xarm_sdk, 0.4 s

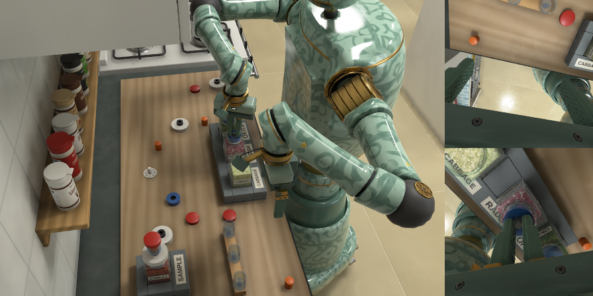R 330 89 149, 0 1 -100, 92 -39 0, 11. L 301 397 241, -1 0 -100, 0 -100 0, 110. Base. Camera 517 1011 1037, -11 -69 -71, -99 16 0
right.set_servo_cartesian([329.6, 89.1, 149.2, -180.0, -0.4, 67.0])
right.set_gripper_position(82)
left.set_servo_cartesian([300.8, 396.6, 240.6, -179.9, 0.4, 0.0])
left.set_gripper_position(850)
base.move(0.0, 0.0, 0.0)

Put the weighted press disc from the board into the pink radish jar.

right.set_servo_cartesian([329.4, 89.0, 131.2, -180.0, -0.5, 67.0])
right.set_gripper_position(1)
left.set_servo_cartesian([300.8, 396.3, 240.6, -179.9, 0.4, 0.0])
base.move(0.1, 0.0, 0.0)
